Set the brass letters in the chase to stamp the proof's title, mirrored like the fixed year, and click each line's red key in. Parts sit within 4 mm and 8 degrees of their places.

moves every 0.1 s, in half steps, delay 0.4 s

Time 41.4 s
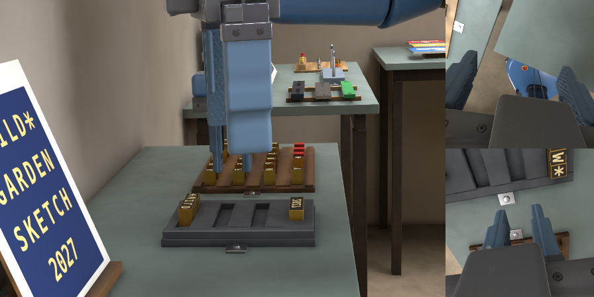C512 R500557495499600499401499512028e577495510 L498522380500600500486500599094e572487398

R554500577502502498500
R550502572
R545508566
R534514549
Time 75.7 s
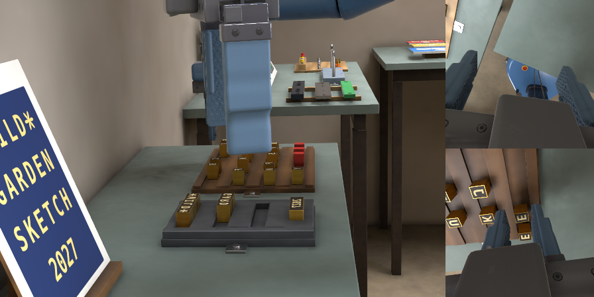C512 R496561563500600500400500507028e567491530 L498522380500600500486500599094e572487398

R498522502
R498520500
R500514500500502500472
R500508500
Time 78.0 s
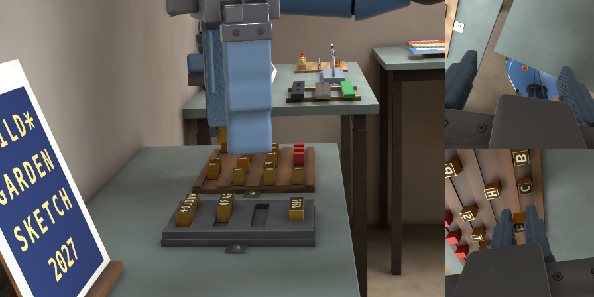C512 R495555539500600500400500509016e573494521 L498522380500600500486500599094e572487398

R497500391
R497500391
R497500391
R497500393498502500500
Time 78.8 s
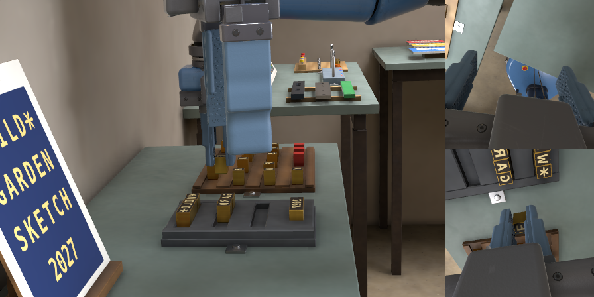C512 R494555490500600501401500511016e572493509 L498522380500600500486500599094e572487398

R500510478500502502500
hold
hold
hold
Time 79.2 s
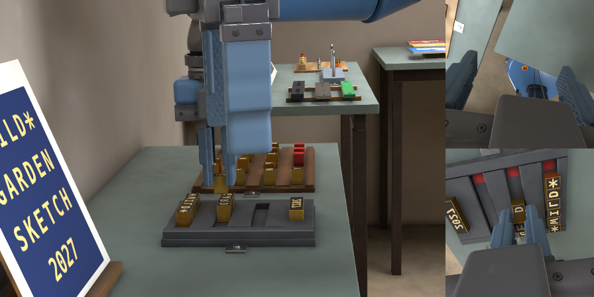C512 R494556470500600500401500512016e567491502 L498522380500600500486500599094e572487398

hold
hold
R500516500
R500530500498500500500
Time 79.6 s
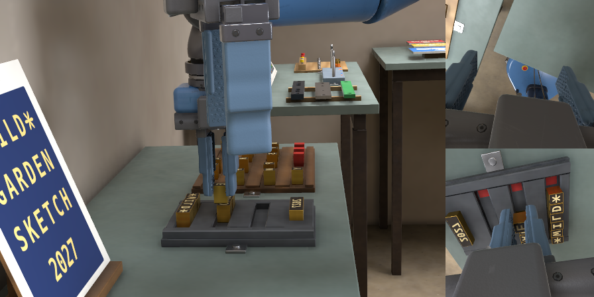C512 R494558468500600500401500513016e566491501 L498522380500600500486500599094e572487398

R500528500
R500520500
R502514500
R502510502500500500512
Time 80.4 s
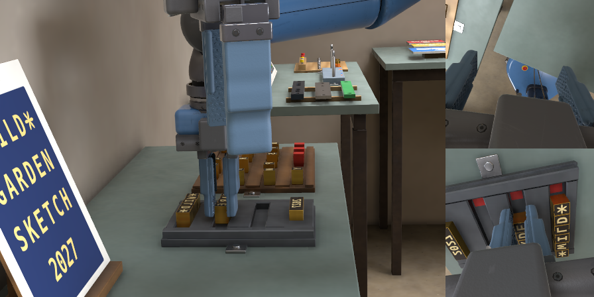C512 R494565468500600500401500513016e566490500 L498522380500600500486500599094e572487398

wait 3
R500484500
R502468506
R512464527
R522470552500498500500
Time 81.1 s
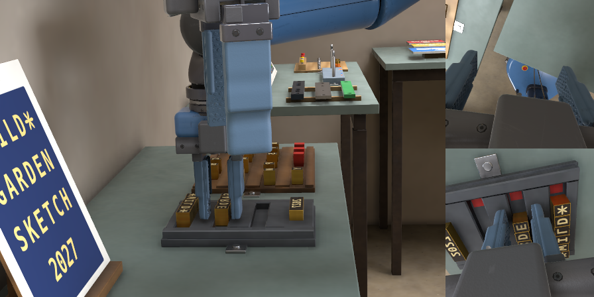C512 R494565468500600499401500513028e565490500 L498522380500600500486500599094e572487398

R528482571
R534494581500498500500
R535500583
R533500583502498500500
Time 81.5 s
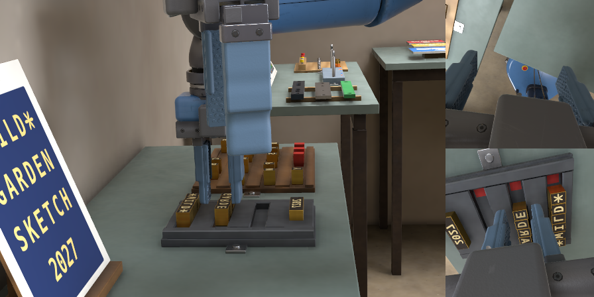C512 R495560470500600499401500513028e568491502 L498522380500600500486500599094e572487398

R533500583502496500500
R533502583
R532504579502498498500
R528506571
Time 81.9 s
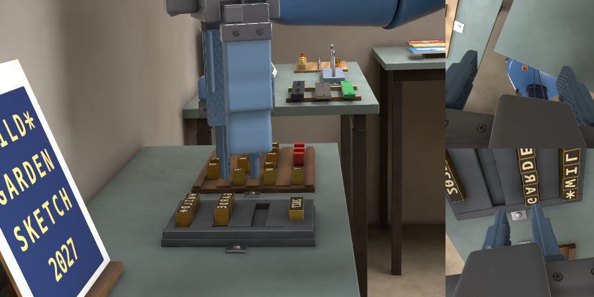C512 R501557487500600499401500511028e579495510 L498522380500600500486500599094e572487398

R522512552500498500500
R515518533
R507512517
R502504504502500500500
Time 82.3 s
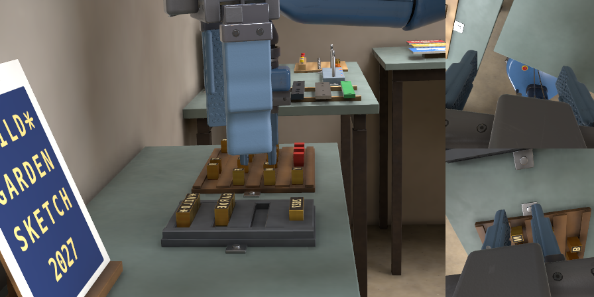C512 R508558506500600500400500509028e588497514 L498522380500600500486500599094e572487398

hold
hold
R500510500
R502520500
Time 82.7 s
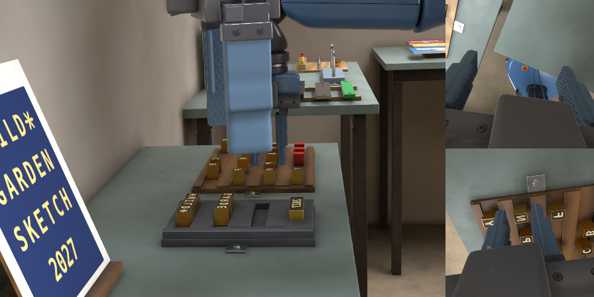C512 R512561514500600499400500508028e592497515 L498522380500600500486500599094e572487398

R502520500
R500516500500500500472
R500510500
R500504500
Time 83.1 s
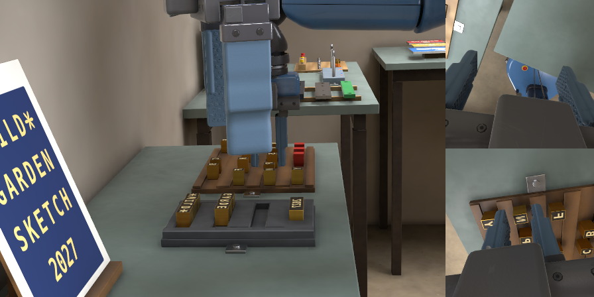C512 R512562514500600500400500508028e592497515 L498522380500600500486500599094e572487398

hold
R500500500
hold
hold
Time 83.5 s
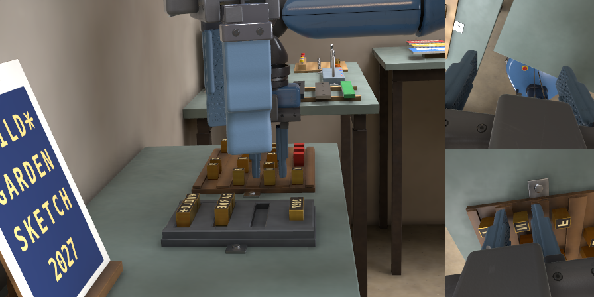C512 R512565514500600500400500508028e591497515 L498522380500600500486500599094e572487398

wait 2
R500480500
R498460496
R492452477
R482452452500502500500
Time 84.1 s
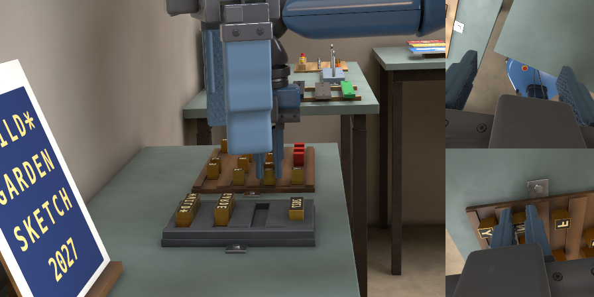C512 R512566514500600500400500508016e591497515 L498522380500600500486500599094e572487398

R472468429
R467488413
R465498407500502500500
R463498407
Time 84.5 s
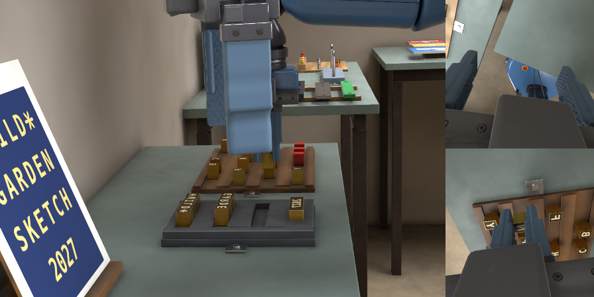C512 R511557511500600500400500509016e591497515 L498522380500600500486500599094e572487398

R465500407498502500500
R467500409498502500500
R467500413498502500500
R470504421
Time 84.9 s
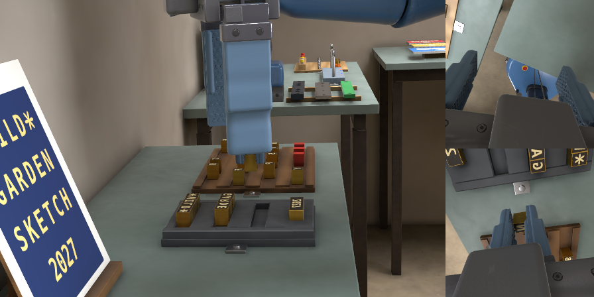C512 R503555491500600501400500510016e582496512 L498522380500600500486500599094e572487398

R479510440500502500500
R485514461
R493510481
hold
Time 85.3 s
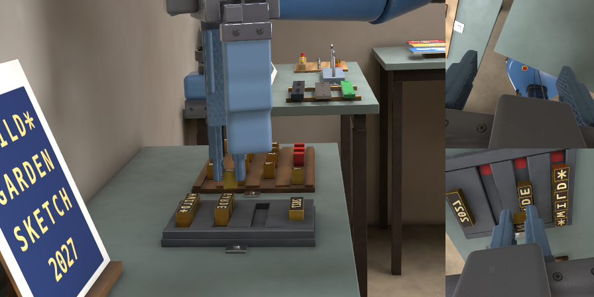C512 R496555471500600500401500511016e571493504 L498522380500600500486500599094e572487398

hold
R500498502
hold
hold
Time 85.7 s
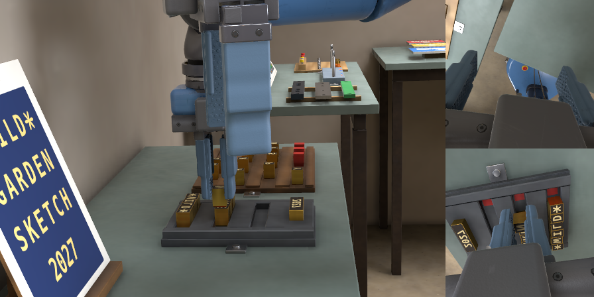C512 R493558464500600501401500512016e565490499 L498522380500600500486500599094e572487398

R500516500
R500532500
R500530500
R500520502498500502500
R500514502
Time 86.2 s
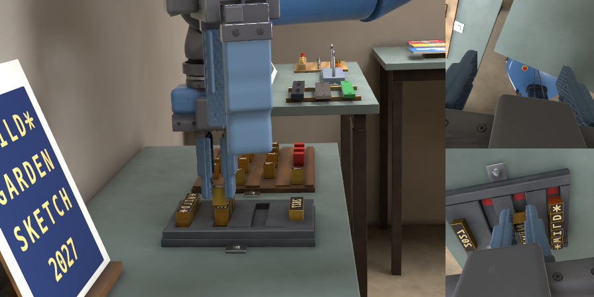C512 R493557464500600500401500512016e565490499 L498522380500600500486500599094e572487398

R500510502500500500512
R500504500
hold
hold
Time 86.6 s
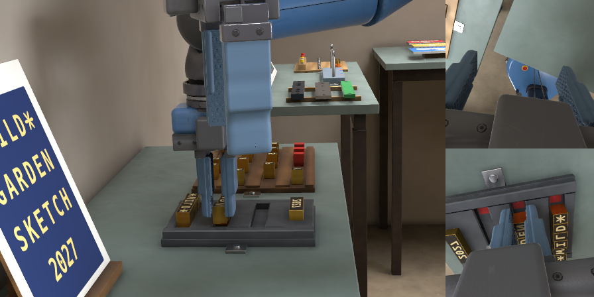C512 R493564464500600500401500512016e564489499 L498522380500600500486500599094e572487398

hold
hold
hold
hold
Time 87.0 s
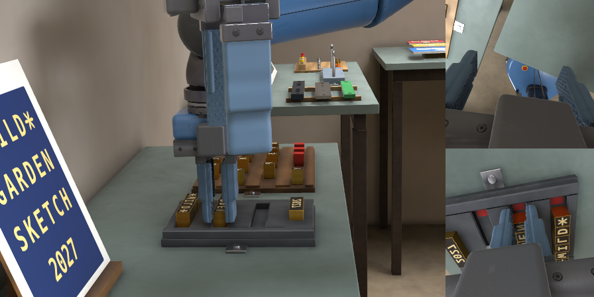C512 R493565464500600500401500512016e564489498 L498522380500600500486500599094e572487398

R500482502
R503466508
R511466533
R519474562500498500500
R525484584
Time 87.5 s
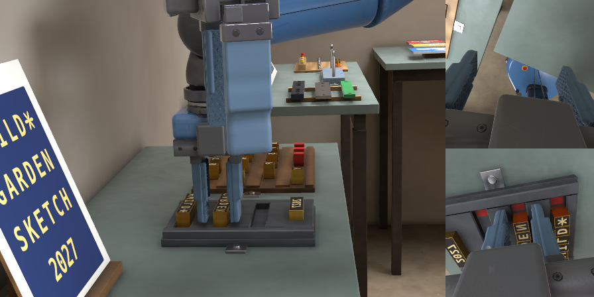C512 R493565464500600500401500512028e564489498 L498522380500600500486500599094e572487398

R528494595500498500500
R528500597
R528500597502498500500
R528500595502496500500
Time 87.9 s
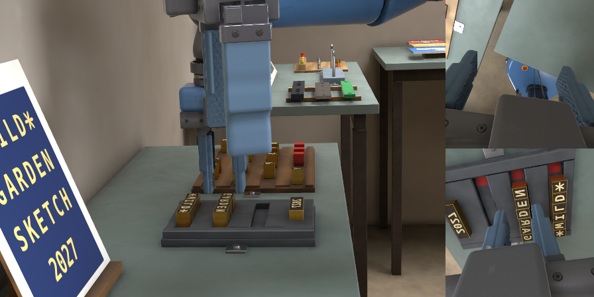C512 R496558474500600500401500511028e569492503 L498522380500600500486500599094e572487398

R528500595
R530500597
R530500597502498498500
R528502597
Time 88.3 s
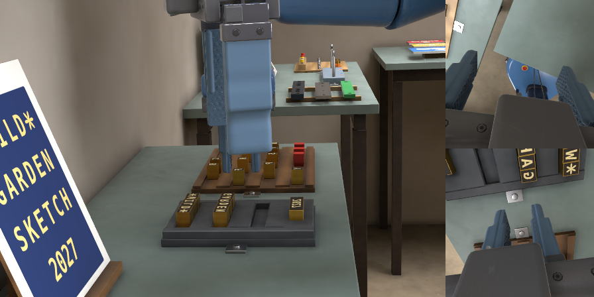C512 R502557496500600500400500510028e579495511 L498522380500600500486500599094e572487398

R526502594500498500500
R527502588
R524506580502498500500
R517514562
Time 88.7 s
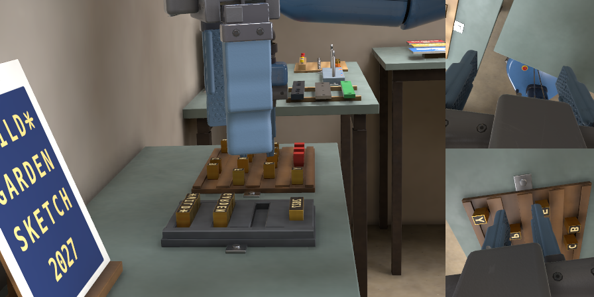C512 R508557517500600500400500508028e588497515 L498522380500600500486500599094e572487398

R513518541502498500500
R506512521
hold
hold
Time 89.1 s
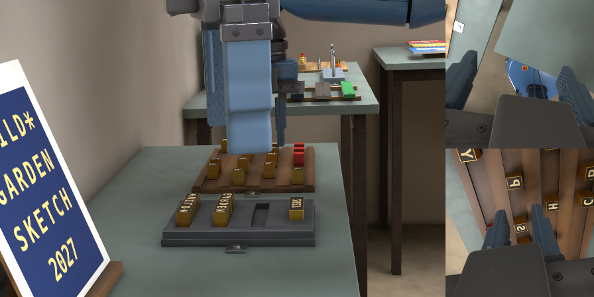C512 R514559536500600499400500507028e591497517 L498522380500600500486500599094e572487398

hold
R500510500
R500522500
R498520500
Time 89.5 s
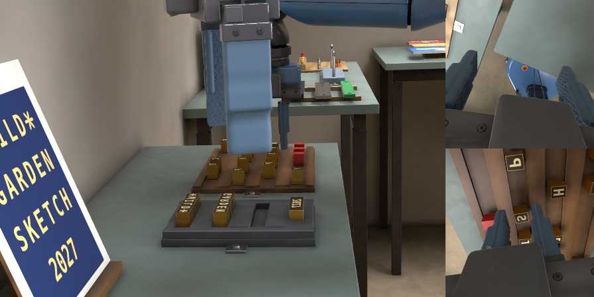C512 R515561540500600500400500506028e592497517 L498522380500600500486500599094e572487398

R498514500500500500472
R500508500
R500504500
R500502500
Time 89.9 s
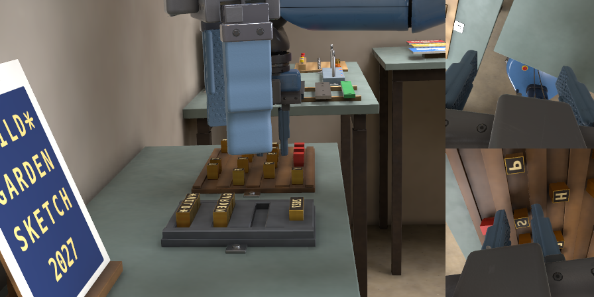C512 R515564540500600500400500506028e591497517 L498522380500600500486500599094e572487398

hold
hold
hold
hold
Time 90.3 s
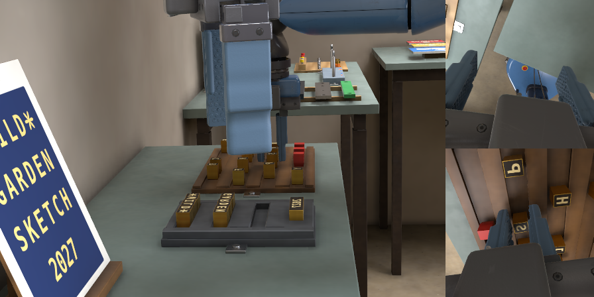C512 R515566540500600500400500506017e591497517 L498522380500600500486500599094e572487398

R500482500
R498462496
R496452478
R496452455500502500500
R492468431
R489486415500504500500
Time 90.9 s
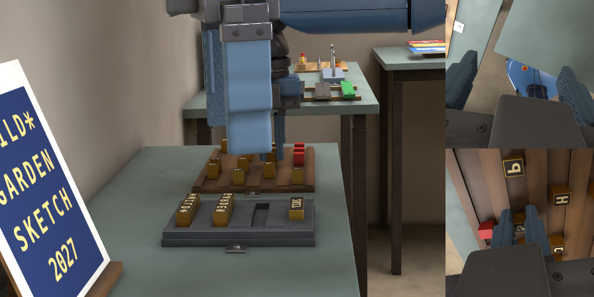C512 R514564540500600500400500506016e591497517 L498522380500600500486500599094e572487398

R487496409
R488500407498502500500
R488500407498502500500
R488500407498502500500
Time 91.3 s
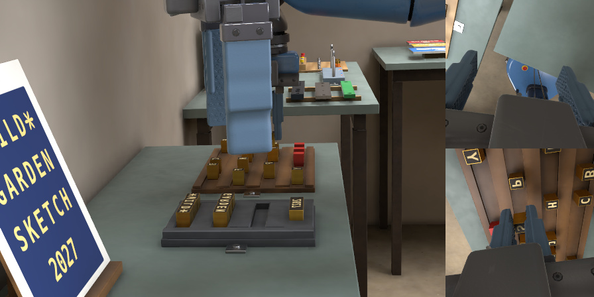C512 R513555530500600501400500507016e592497516 L498522380500600500486500599094e572487398

R488500407498504500500
R485500409
R487502413498502500500
R488506421498502500500
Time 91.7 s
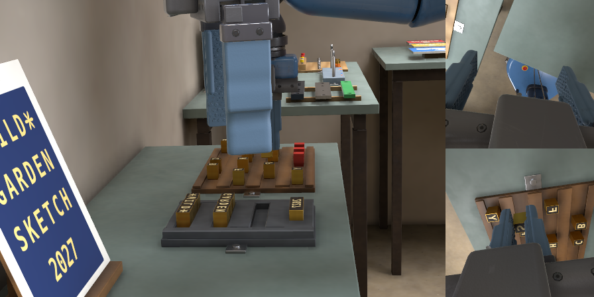C512 R511554510500600501400500509016e591497515 L498522380500600500486500599094e572487398

R491512439
R495514461500502500500
R497508482
hold
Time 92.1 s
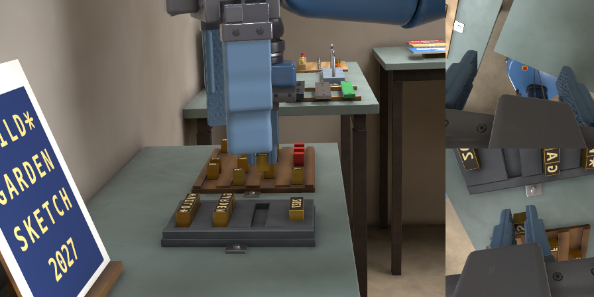C512 R508555489500600500401500511016e585496511 L498522380500600500486500599094e572487398

hold
hold
hold
R502518500
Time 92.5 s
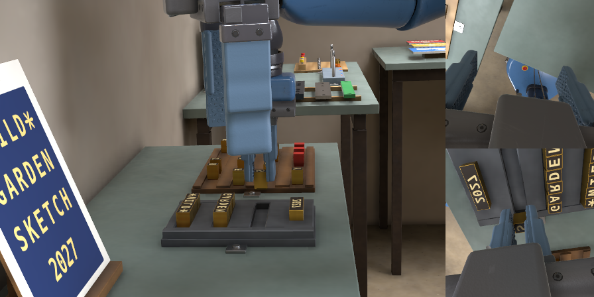C512 R507557480500600501401500512016e581496509 L498522380500600500486500599094e572487398

R502534500
R502530502500500502500
R500520502
R502514502
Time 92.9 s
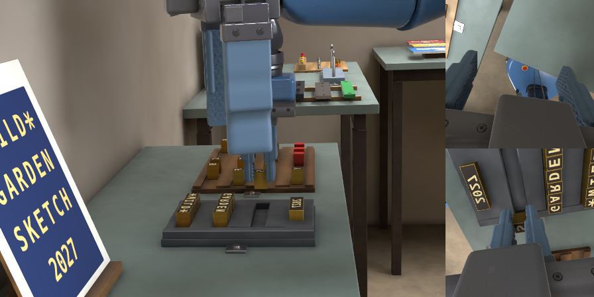C512 R507557480500600500401500512016e581496509 L498522380500600500486500599094e572487398

R500510500500500500512
hold
hold
R500500500
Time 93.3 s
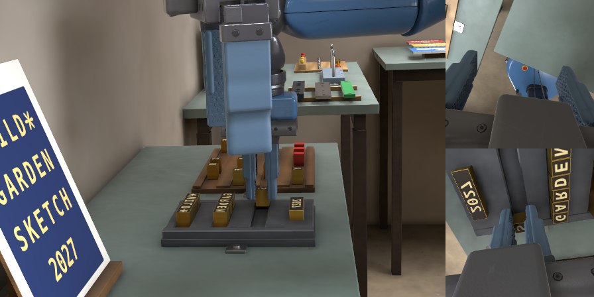C512 R507564480500600500401500512016e581496509 L498522380500600500486500599094e572487398

hold
hold
hold
hold
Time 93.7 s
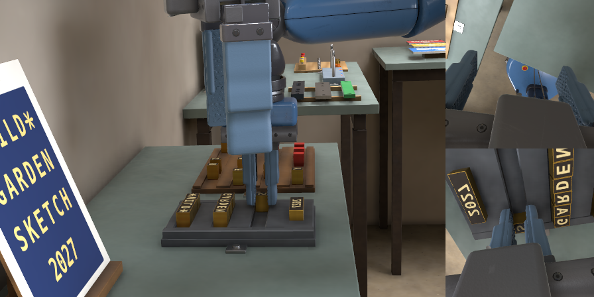C512 R507565480500600500401500512020e581496509 L498522380500600500486500599094e572487398

R500482502
R501466510
R501464536
R501472566
R501484588
R500496598
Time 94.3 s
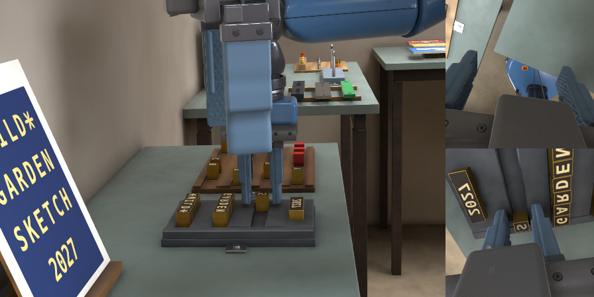C512 R507564480500600500401500512028e581496509 L498522380500600500486500599094e572487398

R500500602
R500500602
R500500602
R500498602
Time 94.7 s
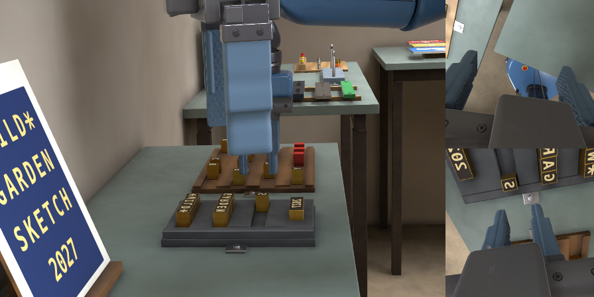C512 R507558493500600500401500512028e585497512 L498522380500600500486500599094e572487398

R499498604
R499500604
R499502604
R498500602
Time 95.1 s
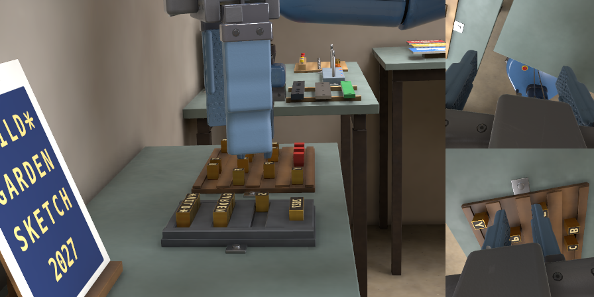C512 R507558516500600500401500512028e587497515 L498522380500600500486500599094e572487398

R498502596
R499506586
R501512566
R498516544
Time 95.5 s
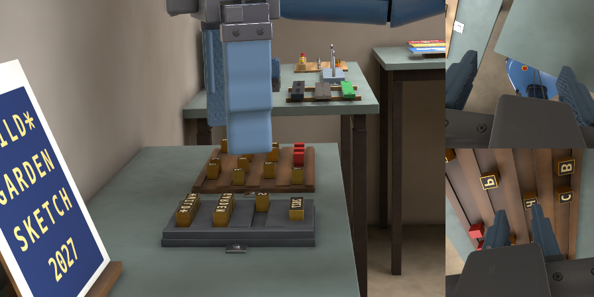C512 R507558539500600500401500512028e584496519 L498522380500600500486500599094e572487398

R500512520
R500502506
hold
hold
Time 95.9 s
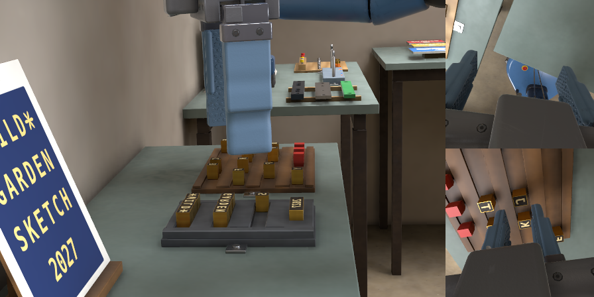C512 R506559558500600500401500512028e579495524 L498522380500600500486500599094e572487398

hold
R500512500
R500524500
R500522500
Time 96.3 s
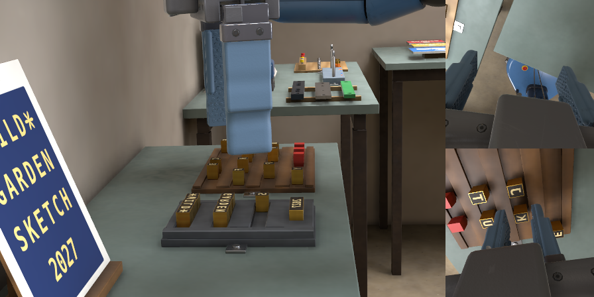C512 R506561561500600500401500512028e578495525 L498522380500600500486500599094e572487398

R500514500500500500472
R500508500
R500504500
hold
